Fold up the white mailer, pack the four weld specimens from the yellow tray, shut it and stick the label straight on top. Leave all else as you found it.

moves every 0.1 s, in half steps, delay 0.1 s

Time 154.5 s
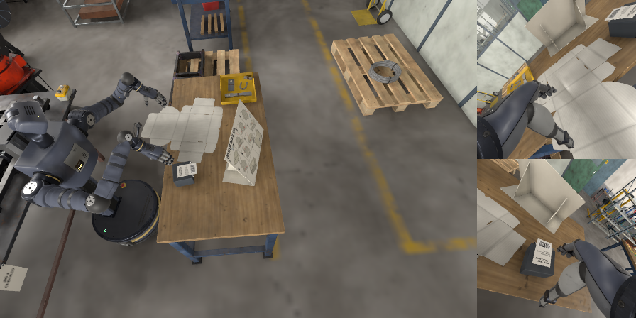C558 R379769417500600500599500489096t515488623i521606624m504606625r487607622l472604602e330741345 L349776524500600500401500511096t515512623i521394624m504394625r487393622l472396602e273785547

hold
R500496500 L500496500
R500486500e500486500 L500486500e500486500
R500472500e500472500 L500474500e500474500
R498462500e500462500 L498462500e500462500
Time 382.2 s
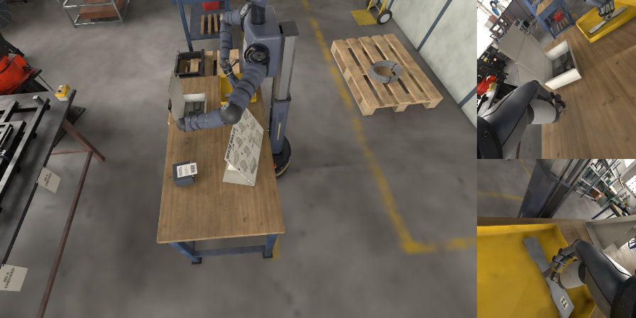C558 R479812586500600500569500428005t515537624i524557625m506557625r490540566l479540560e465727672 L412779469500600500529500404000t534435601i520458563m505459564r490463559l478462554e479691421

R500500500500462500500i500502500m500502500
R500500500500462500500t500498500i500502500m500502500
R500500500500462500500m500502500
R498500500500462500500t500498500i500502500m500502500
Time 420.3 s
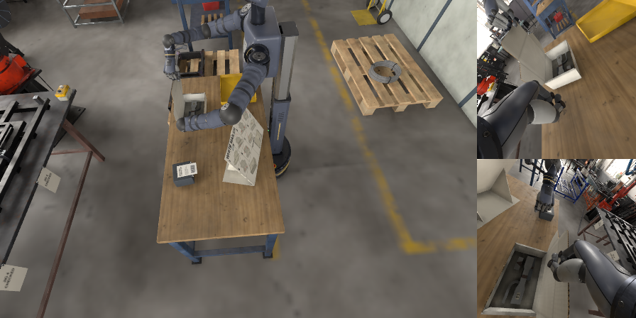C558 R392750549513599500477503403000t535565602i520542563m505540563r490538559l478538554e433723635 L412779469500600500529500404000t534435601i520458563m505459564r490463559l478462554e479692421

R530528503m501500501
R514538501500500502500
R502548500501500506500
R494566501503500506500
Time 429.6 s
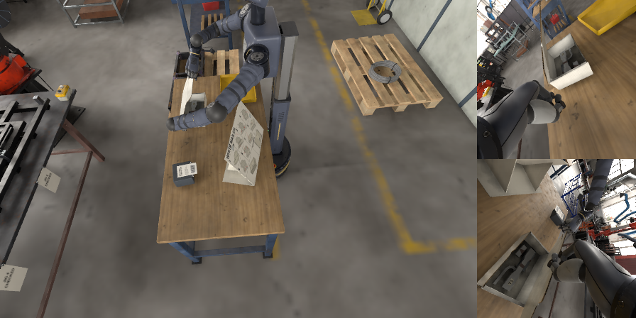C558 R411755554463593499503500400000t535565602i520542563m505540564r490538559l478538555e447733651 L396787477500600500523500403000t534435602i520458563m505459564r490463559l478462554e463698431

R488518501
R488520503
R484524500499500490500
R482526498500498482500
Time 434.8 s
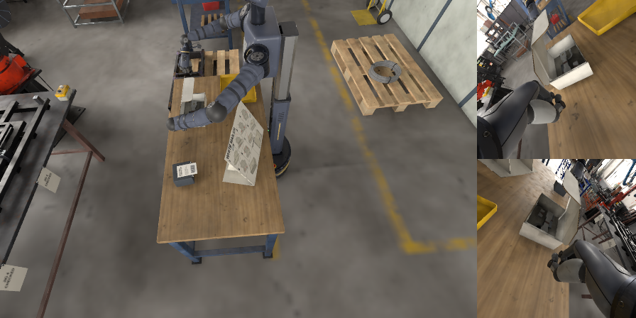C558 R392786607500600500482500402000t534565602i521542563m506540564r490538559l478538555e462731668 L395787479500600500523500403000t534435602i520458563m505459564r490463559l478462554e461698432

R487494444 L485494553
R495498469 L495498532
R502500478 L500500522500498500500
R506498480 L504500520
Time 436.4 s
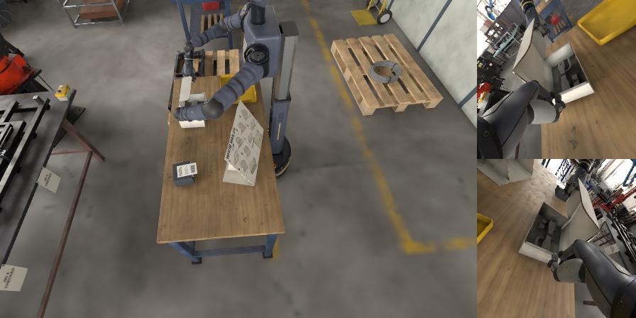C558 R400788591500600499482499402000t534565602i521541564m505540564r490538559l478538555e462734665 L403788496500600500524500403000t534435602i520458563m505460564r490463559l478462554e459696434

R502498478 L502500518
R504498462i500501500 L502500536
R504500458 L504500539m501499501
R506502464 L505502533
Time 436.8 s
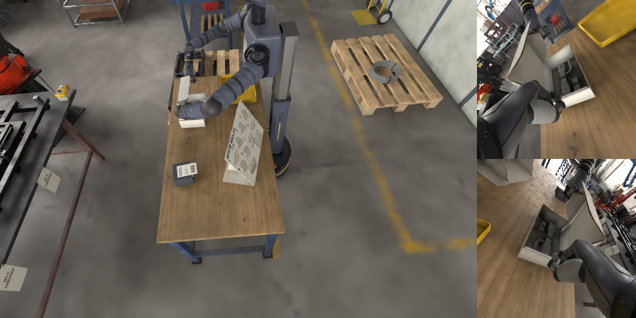C558 R401788585500600499482499402000t534565602i521542564m505541565r490538559l478538555e461735663 L404788502500600500524500403000t534435602i520458563m505460564r490463559l478462554e456695436

R505504470m500500499 L503504528
R509506473 L506508525
R516518485 L513518515
R522532496m501499500 L521530506m499500500
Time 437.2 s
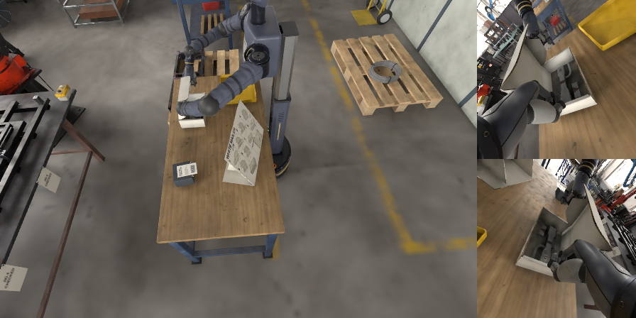C558 R403790580500600499482499402000t534565602i521542564m505541564r490538559l478538555e460737661 L405790506500600500524501403000t534435602i520458563m506459565r490463559l478462554e454695438

R522540502m501499500 L524538498m499501500
R518540504 L520540496
R514538505m500500499 L515540495m500501499
R512534505 L510536497
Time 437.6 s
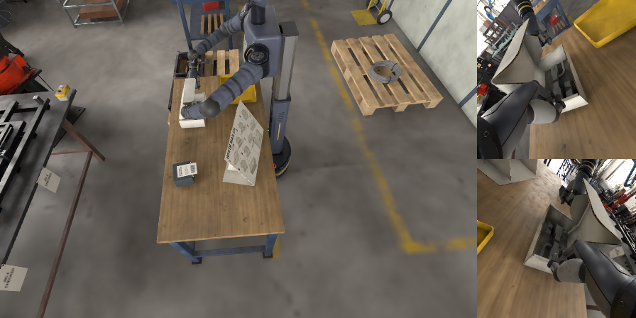C558 R407798581500600499482499402000t534565602i521542564m506540564r490538559l478538555e463739661 L410798506500600500524501403000t534435602i520458563m505460565r490463559l478462554e455699438

R508520503 L506520499m500500499
L502506500i500501501
R500502500 L500500500
Rm499500500
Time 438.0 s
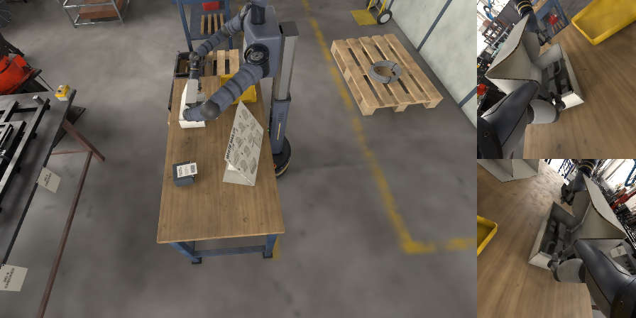C558 R409801581500600499482499402000t534565602i521542564m506540564r490538559l478538555e465740661 L411801506500600500524501403000t534435602i520458564m505460564r490463559l478462554e455702438

R498498502 L498498498
R486482515 L487482485
R473466527 L477466472
R462452520e475474506 L464452476
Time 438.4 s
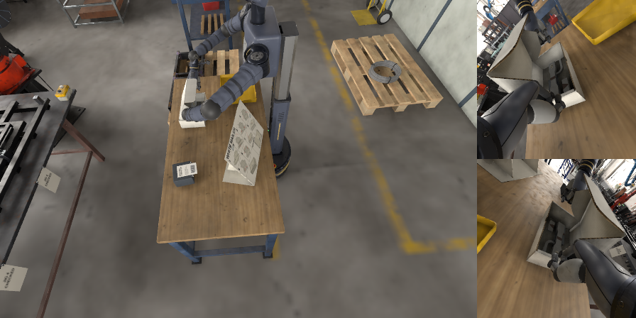C558 R406798584500600500482500402000t534565602i521542564m505540564r490538559l478538555e464738663 L408798503499600500524500403000t535435602i520458564m505460564r490463559l478462554e456700436

R455448504502498500500i500499500 L458450494
R468464483 L468466515
R489488471500500500500 L487488529
R510510479 L508510523
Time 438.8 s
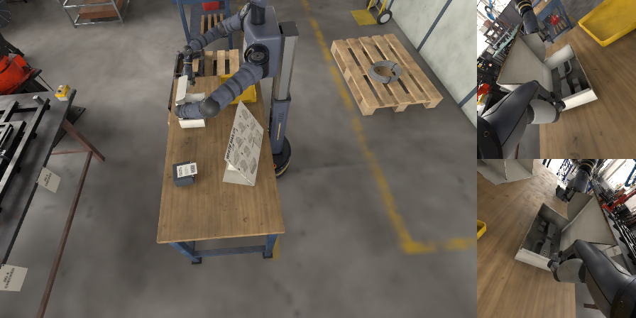C558 R399790583500600500483500402000t534565602i521542564m505540564r490538559l478538555e459736661 L402790504500600500524500403000t535435602i520458564m505460564r490463559l478462554e455697437

R525524492m501500500 L523522512
R528532499 L528530505
R522534500 L522534500m500499500
R518536500 L518536500
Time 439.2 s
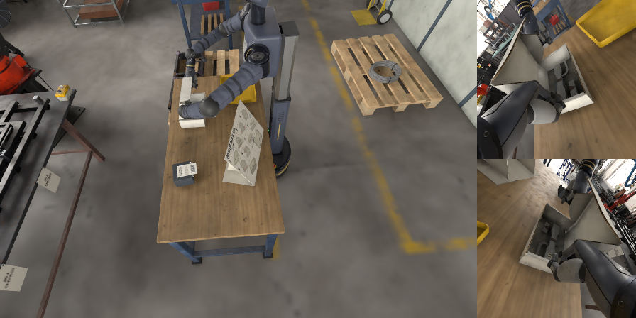C558 R404796581500600500482500402000t534565602i521542564m506540564r490538559l478538555e461738661 L407796506500600500524500403000t535435602i520458564m505460564r490463559l478462554e454699438

R514532501 L514534499
R508520501 L508520501
Rm500500501
L500500500
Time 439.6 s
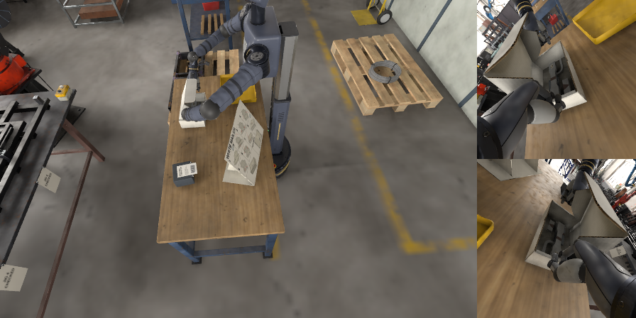C558 R406801581500600500482500402000t534565602i521542564m506540564r490538559l478538555e463740661 L409801506500600500524500403000t535435602i520458564m505459564r490463559l478462554e454702439

Lm501501501
Rm499500500 L499496494
L491472465
L482444438
L459428446500502500500m499500499
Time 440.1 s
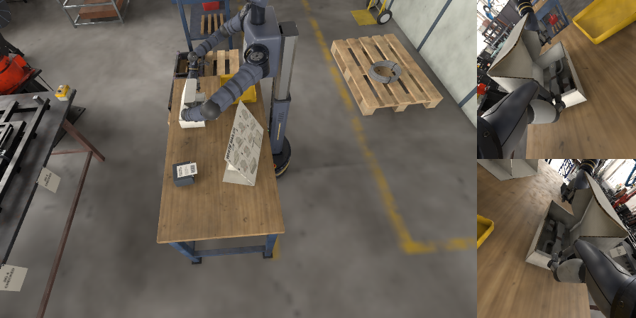C558 R406801581500600500482500402000t534565602i521542564m505540564r490538559l478538555e463740661 L407797501499600500524500403000t535435602i520458564m506460565r490463559l478462554e458699434

L437424472
L423424488498504498500
Rm501500499 L422424492
L432432493500502500500
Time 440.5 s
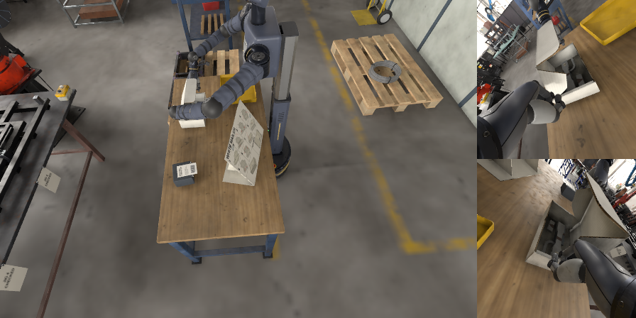C558 R406801581500600500482500402000t534565602i521542564m505540564r490538559l478538555e463740661 L394780495500600500521500402000t535435602i520458564m505460564r490463559l478462554e455693437

L446446493500502500500
L470470495
hold
hold
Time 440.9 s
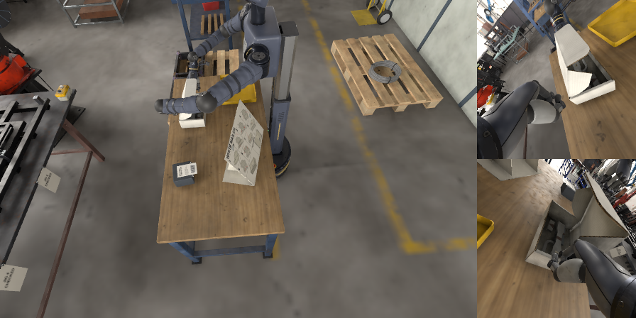C558 R406801581500600500482500402000t534565602i521542564m506540564r490538559l478538555e463740661 L384770494500600500521500402000t535435602i520458564m505460564r490463559l478462554e452692440

hold
hold
L503504547e484490517
Rm499501500 L507506593e469486533
L507504613e463488545
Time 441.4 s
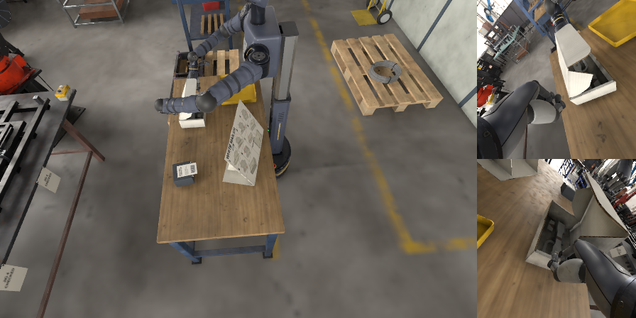C558 R406801581500600500482500402000t534565602i521542564m506540563r490538559l478538555e463740661 L385771497500600500521500402000t535435602i520458564m505460564r490463559l478462554e451691441

L509506613e461492550
Rm500500501 L509506611e460490556
L512508604e464490557
L522510581e473488546
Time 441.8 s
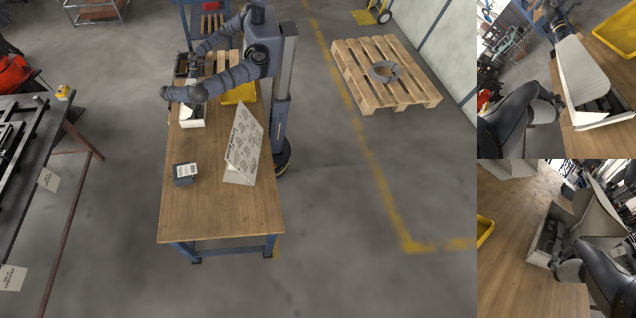C558 R406801581500600500482500402000t534565602i521542564m505541564r490538559l478538555e463740661 L386772522500600499520499402000t535435602i520458564m505460564r490463559l478462554e442688453

Rm500499500 L531512553
L532514525
L533522507
L532526499
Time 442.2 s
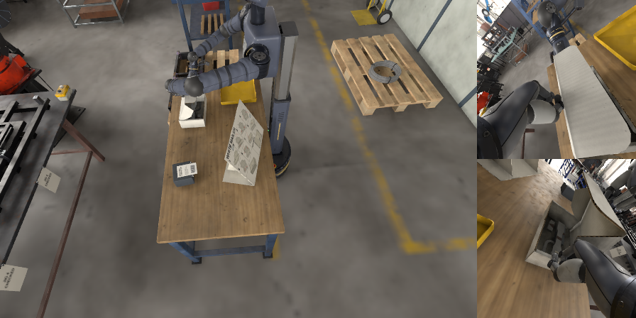C558 R406801581500600500482500402000t534565602i521542564m505540564r490538559l478538555e463740661 L392775535500600500521500402000t533435602i520458564m505460564r490463559l478462554e438686459

Rm501500500 L530526497t502499499
L520520498
hold
hold
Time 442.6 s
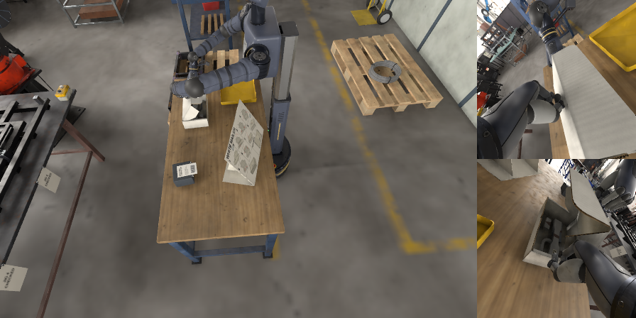C558 R406801581500600500482500402000t534565602i521542564m506540564r490538559l478538555e463740661 L396779535500600500521500402000t535434601i520458564m505460564r490463559l478462554e439687459

Ri500501500
R502496504 Lt500500501
R515476536500502500500
R534462564500506502500
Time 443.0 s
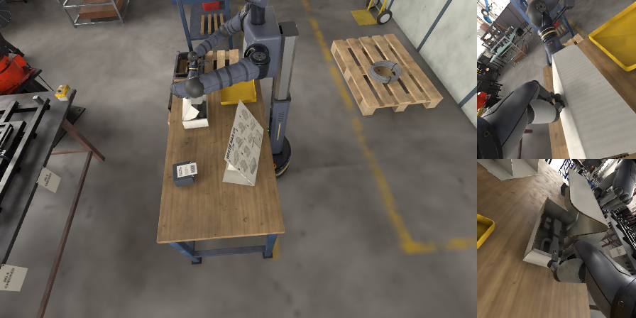C558 R407799584500600499482499402000t534565602i521543564m506540564r490538559l478538555e465738664 L396779535500600500521500402000t535434601i520458564m505460564r490463559l478462554e439687459

R565484551499518506500m499500500
R597514518499528510500i500499500
R609528497497532512500
R606530484497530512500
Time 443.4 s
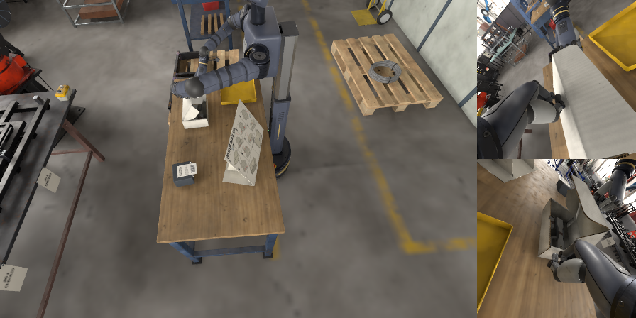C558 R426799590493600499464497407000t534565602i521542564m505540564r490538559l478538555e481734676 L397779535500600500521500402000t534435602i520458564m505460564r490463559l478462554e439687459

R588532461497524510500
R565532436497518512500
R537530413497512512500
R512528401499504510500 Lt500500499
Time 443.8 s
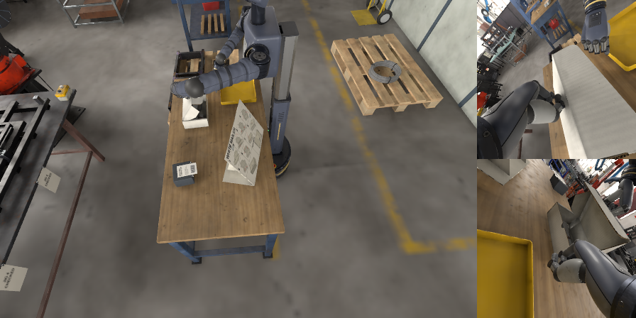C558 R440805580486599498452491412000t534565602i521542564m505540564r490538559l478538555e493742673 L397779535500600500521500402000t535435602i520458564m505460564r490463559l478462554e439687459

R503528394501500508500
R501530394501500508500
R502538396
R504542404
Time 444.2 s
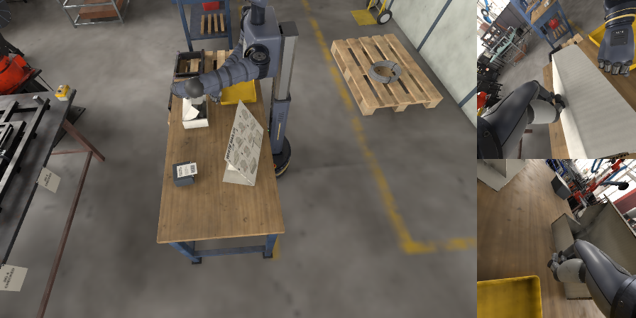C558 R440814554480598498452489413000t534565602i521542564m505540564r490538559l478538555e496764648 L397779535500600500521500402000t535435602i520458564m505460564r490463559l478462554e438687459

R500534424
R495524449
R490512475
R489504493 L502500500
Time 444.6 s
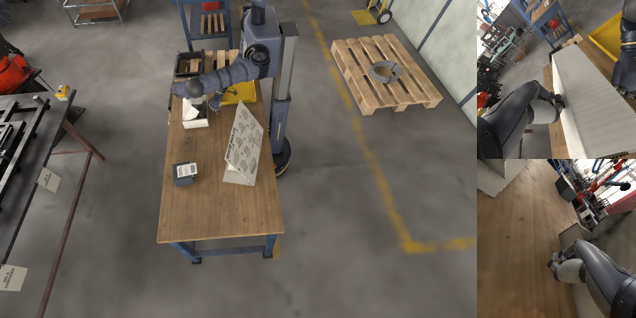C558 R439819542480598499452489413000t534565602i521542564m505540564r490538559l478538555e495769635 L397779535500600500521500402000t535435602i520458564m505460564r490463559l478462554e438687459

R492500499 L512496497500494500500
L525494494500488500500
L529502495500490500500
L526512499
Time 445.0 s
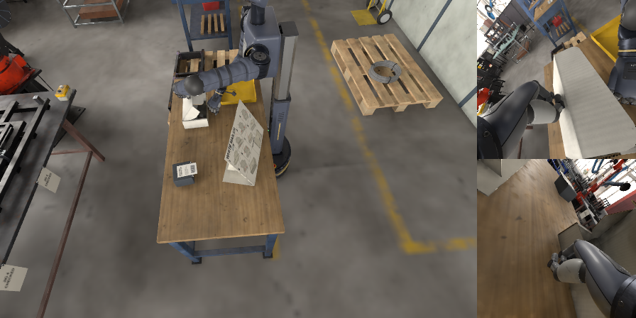C558 R438819541480598498452488413000t534565602i521542564m505540564r490538559l478538555e494769635 L400779534500600500527500404000t534435602i520458564m505460564r490463559l478462554e439682458

R500500500 L520516502
L514514501
L506508501
hold
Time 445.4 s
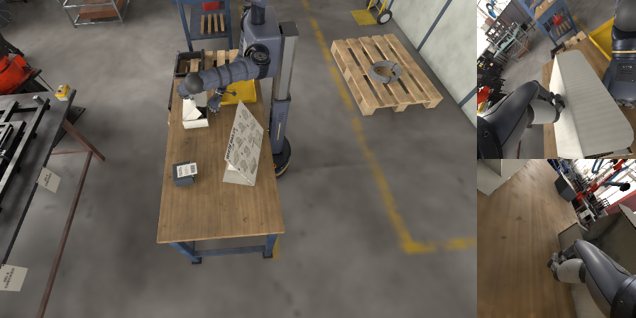C558 R438819541480598498452488413000t534565602i521542564m505540564r490538559l478538555e494769635 L403781534500600500527500404000t534435601i520458564m505460564r490463559l478462554e439682459

Lt500499501
hold
R506496503
R534474520500496502500
R561448536502490504500
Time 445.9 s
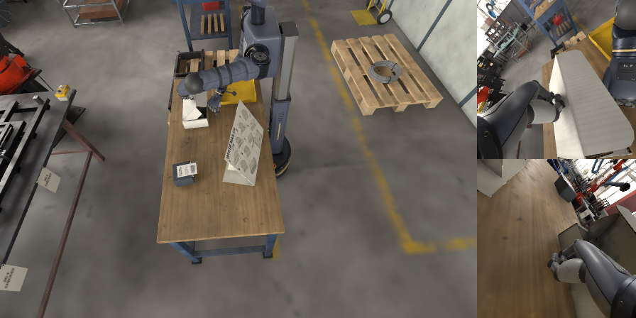C558 R441817543479598498453488412000t534565602i521542564m505540564r490538559l478538555e496768638 L403781534500600500527500404000t535434602i520458564m505460564r490463559l478462554e439682459

R546426545502488504500
R514410544502490504500
R484404541504490502500
R468404539504490502500 L500502500t500500499
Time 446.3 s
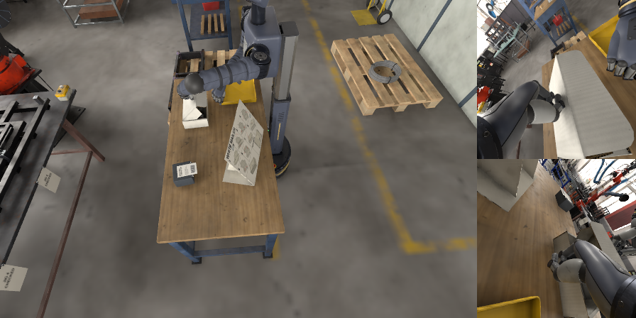C558 R447801551476597497460488409000t534565602i521542564m505540564r490538559l478538555e497764647 L403781534500600500527500404000t534434602i520458564m505460564r490463559l478462554e439682459

R462402538502490502500
R458406536502490502500 L500502498
R439430524502492502500 L501504490
R421460508502496500500 L502506482
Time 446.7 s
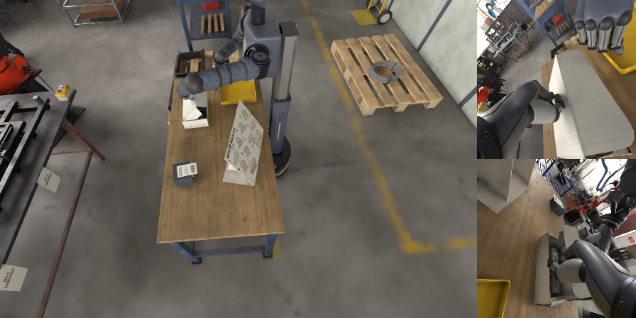C558 R435779560474596497468488406000t534565602i521542564m505540564r490538559l478538555e481754657 L403782534500600500527500404000t534434601i520458564m505460564r490463559l478462554e439682458

R428492499 L500508482
R450516495 L497508488t500501501
R484530496 L499506494
R512532497
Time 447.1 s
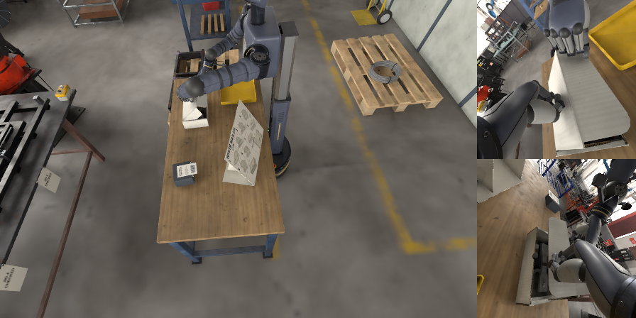C558 R424781559475597498468489406000t534565602i521542564m505540564r490538559l478538555e475753655 L403783531500600500527500404000t534434601i520458564m505460564r490463559l478462554e440684456

R526532499 Lt500501502
R526534499t500501500
R520534496 L500500500
R515536495
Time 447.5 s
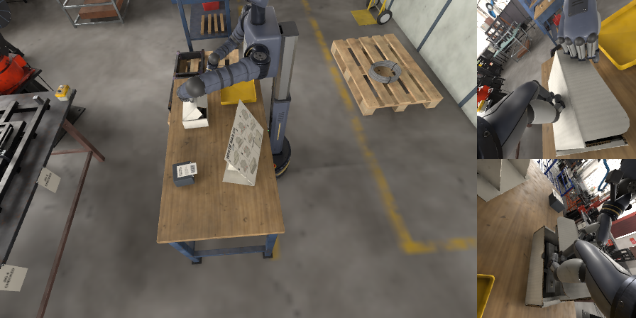C558 R429788559474597498468489406000t534565602i521542564m505540564r490538559l478538555e480755655 L403783531500600500527500404000t534435603i520458564m505460564r490463559l478462554e440684456

R507538493
R499538490m501500500 Lt500499500
R493538485 L500500500t500499499
R489538485 L502504500
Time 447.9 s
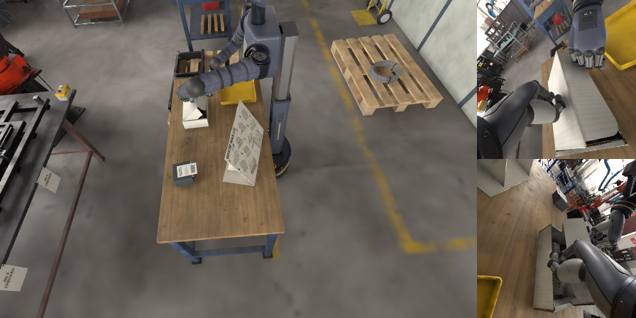C558 R430797556474597497468489406000t535565602i521542564m506540564r490538559l478538555e482758652 L403783531500600500527500404000t534435603i520458564m505460564r490463559l478462554e440684456

R491538489 L510512501t500499498
R495538493 L516516502
R496528496 L512512501
R496514498
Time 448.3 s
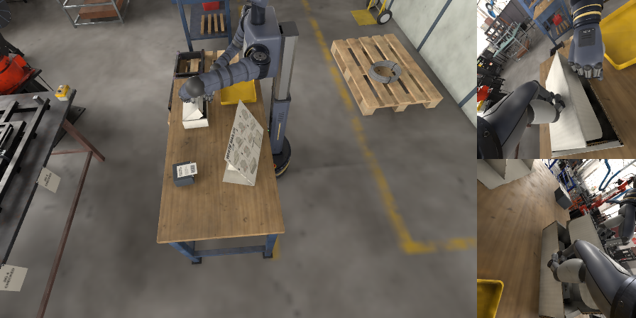C558 R429804555474597498468489406000t535565602i521542564m506540564r490538559l478538554e483760650 L406786531500600500527500404000t534435601i520458564m505460564r490463559l478462554e440684457

hold
hold
hold
R498514496488496503500 L510516501
R501526494475492508500 L520530502
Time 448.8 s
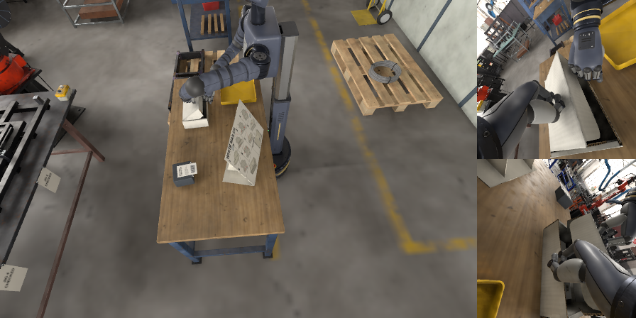C558 R428805554473596496469487406000t535565602i521542564m506540564r490538559l478538554e484759651 L406786531500600500527500404000t534435601i520458564m505460564r490463559l478462554e439685457

R506524497475492510500 L524538502t500500501
R510516497479494508500 L522538504
R512514499488498503500 L518532502t501500502
R512506505 L514528501
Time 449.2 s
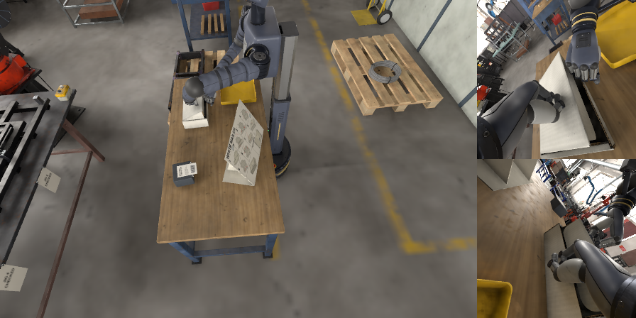C558 R430810553468593480474472408000t535565602i521542564m506540564r490538559l478538554e487758654 L410792532500600500527500404000t534434601i520458564m505460564r490463559l478462554e438687459

R509478535498500496500 L518528502
R503450571501500490500 L522532502t501501502
R481440587504500478500l499500500 L524534502
R461444587507500471500 L520534504
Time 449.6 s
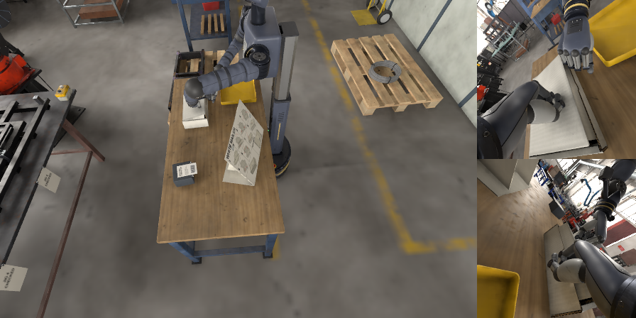C558 R432806560471593479473471408000t535565602i521542564m506540564r490538559l478538555e488752662 L413798532500600500527500404000t535434601i520458564m505460564r490463559l478462554e437690461

R452448580507500469500 L512530501
R457454566507500471500l501500500 L508526499
R476472540504500482500 Lt500501501
R495488514 L504504498
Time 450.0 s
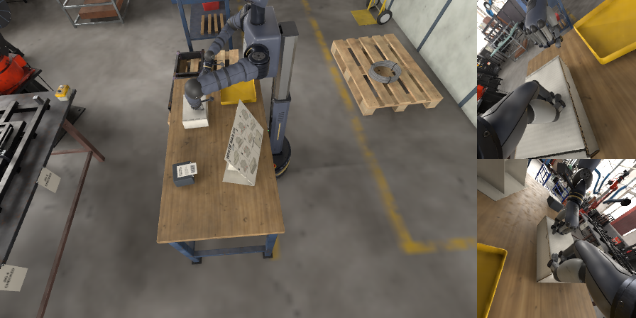C558 R423794579493598484467482407000t535565602i521542564m506540564r490538559l478538554e475732674 L416805532501600500527500404000t535434602i520458564m505460564r490463559l478462554e436693463

R500498502
hold
hold
Lt500501501
